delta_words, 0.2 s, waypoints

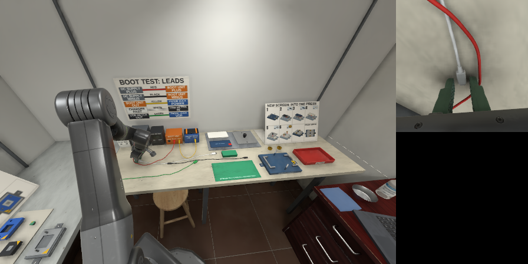R -386 649 579, -39 91 11, -28 0 -96, 22. Base. Camera 666, 0 60 80, 100 0 0

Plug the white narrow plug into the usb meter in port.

R right 9 down 1 near 2 close 1 B500500500
